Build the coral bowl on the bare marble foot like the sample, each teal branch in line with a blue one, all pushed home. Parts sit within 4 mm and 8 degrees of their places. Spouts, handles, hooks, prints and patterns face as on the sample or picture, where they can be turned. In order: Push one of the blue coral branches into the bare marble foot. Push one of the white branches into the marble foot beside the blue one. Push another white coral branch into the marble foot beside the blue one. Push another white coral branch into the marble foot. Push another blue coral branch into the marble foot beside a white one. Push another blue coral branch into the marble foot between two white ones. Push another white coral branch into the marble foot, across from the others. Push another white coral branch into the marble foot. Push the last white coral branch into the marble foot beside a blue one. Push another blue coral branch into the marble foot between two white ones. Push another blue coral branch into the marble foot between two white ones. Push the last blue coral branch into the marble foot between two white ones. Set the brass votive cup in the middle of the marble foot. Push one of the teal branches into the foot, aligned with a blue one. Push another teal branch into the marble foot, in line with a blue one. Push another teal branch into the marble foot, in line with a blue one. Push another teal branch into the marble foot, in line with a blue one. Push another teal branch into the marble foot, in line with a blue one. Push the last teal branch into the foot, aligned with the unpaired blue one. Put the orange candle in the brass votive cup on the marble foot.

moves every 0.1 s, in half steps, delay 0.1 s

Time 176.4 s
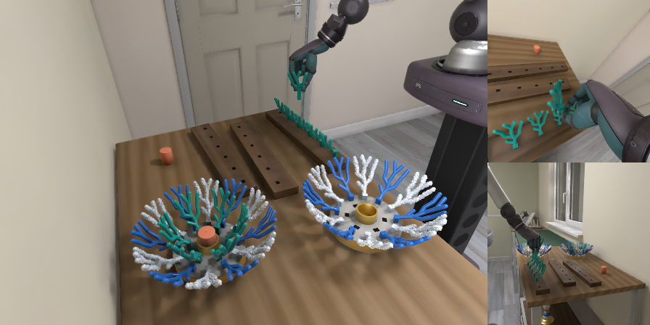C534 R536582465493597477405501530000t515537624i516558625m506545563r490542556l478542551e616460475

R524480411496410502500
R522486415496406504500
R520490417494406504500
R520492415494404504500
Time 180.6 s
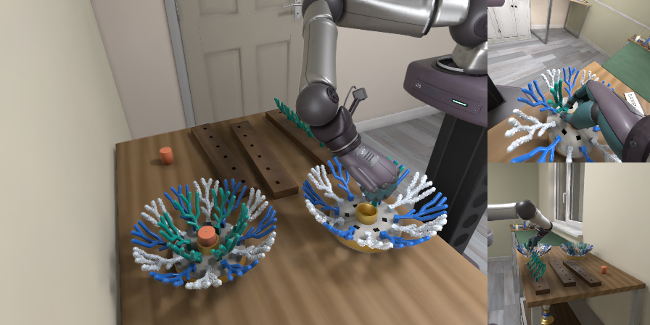C534 R562608377521596520569500428000t516537624i516558625m506545563r490543556l478542551e546532466

R502510502
hold
hold
hold
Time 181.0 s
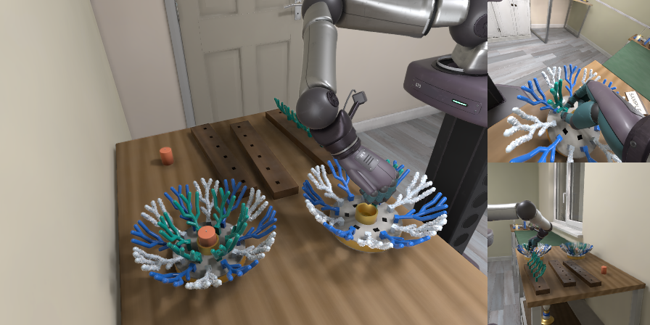C534 R562610377521596520569500428000t516537624i516558625m506545563r490543556l478542551e546532466

R500508500t502517494i502484494
R500512500t503524490i504477490
R500520500t503525489i504476489
R500528502
R502534502i505475489
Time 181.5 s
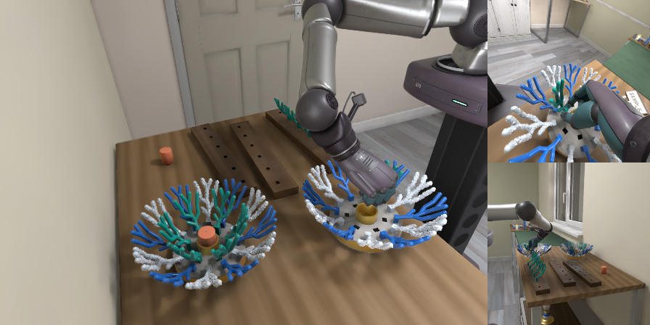C534 R562611377521596519569499428000t516538624i516557625m506545563r490543556l478542551e546533466

R502536504
R504534504e496526502
R502530504e500524504
Re500522504
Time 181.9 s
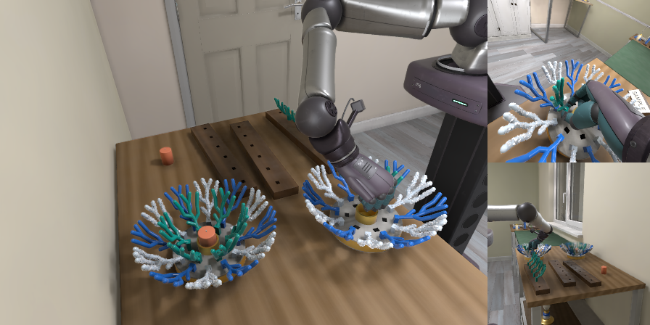C534 R562614377521596519569499428000t517538624i516557625m506545563r490543556l478542551e545536465

R502528504
hold
hold
hold
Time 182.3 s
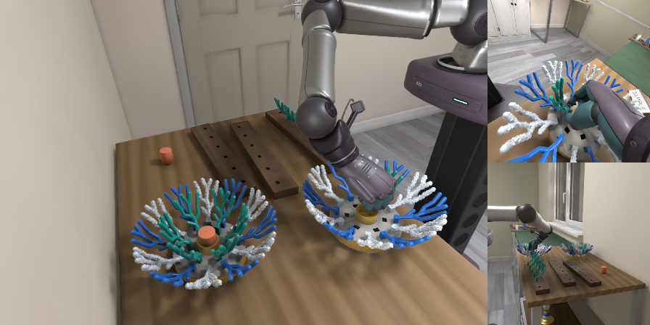C534 R562614377521596519569499428000t517537624i516557625m506545563r490543556l478542551e545536465

R500510504
R498498502t500519493i503481492
R498496502t500506498i501493498
Rt500499500i500501500
Rt501497500i500503500
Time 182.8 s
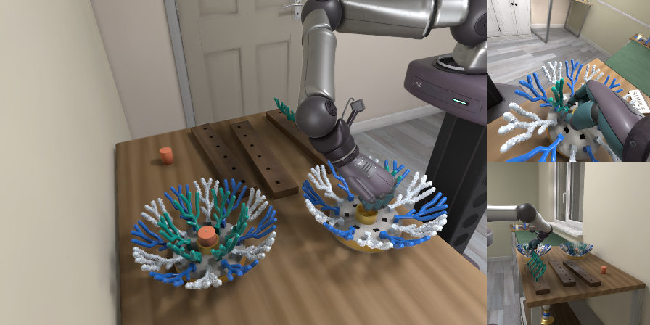C534 R562614377521596520569499428000t517536624i516558626m506545563r490543556l478542551e545536465

Rt501497500i500503500
hold
Rt500499500
hold
Rm500500501r500499501l500500501
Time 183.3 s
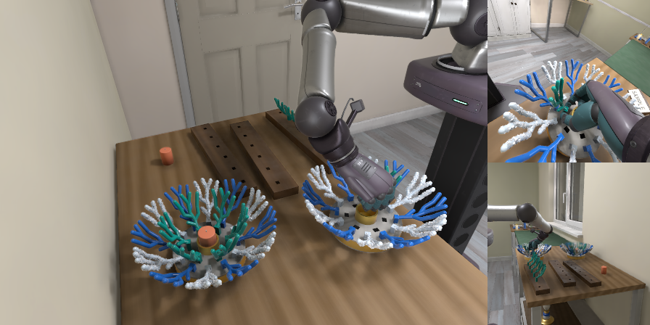C534 R561614377521596520569500428005t517534624i516561626m506545563r490543556l478542551e546535466

Rt499499500i500501500m500498504r500498503l500499503
Rr500498503
Rt498498501m500500503r500497504
Rm500498504r500499505l501498503
Rt499499500m500500506l501498503
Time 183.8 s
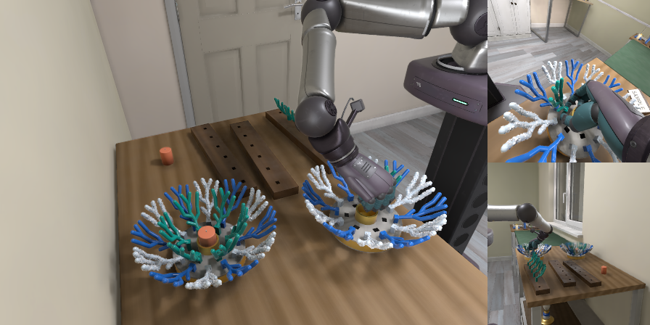C534 R561614377521596520569500428006t516532625i516562626m506543568r490540561l478540554e546535466

Rr500501503l501498503
R502498500m500501504r500500502l500500502
R502490500r500500502
R502480502t499497500i499503500r500500502l500500502
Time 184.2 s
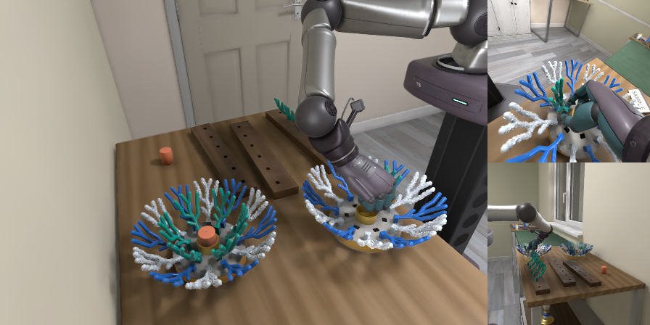C534 R561614377521596520569500428006t516532624i516562626m507543573r490540564l478539557e546535466

R500458510500506500500
R497438520500514500500l501500502
R491410538500526500500
R488392556500540500500e551428597
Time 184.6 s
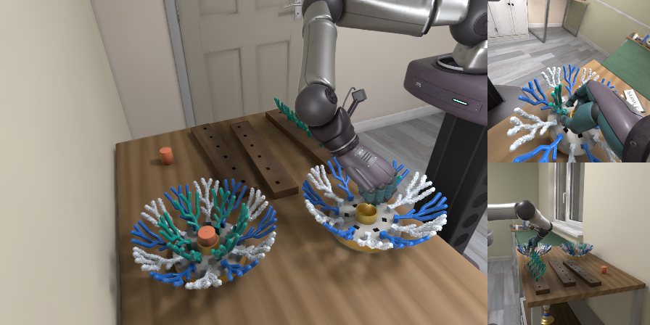C534 R561605379522596518565500424010t515529624i515565626m507543574r490540566l479539559e547529470

R482388577498554502500e575422624
R480398589498568502500e598422637
R479422599500578500500e616426639
R479448601500586500500e630432632
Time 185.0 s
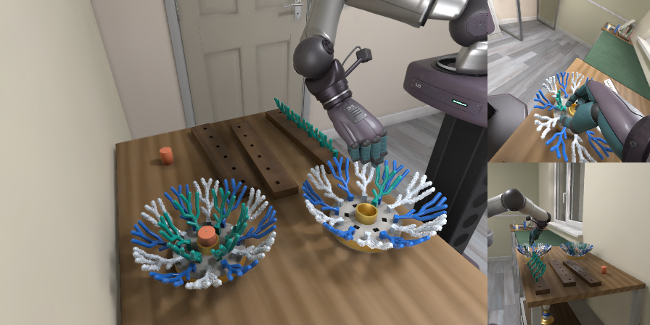C534 R558589391526596510536500407011t515529624i515565626m507543574r490540566l479539560e561517491

R479472601500590500500
R481486601500594500500
R481496601500596502500
R481500601500596502500
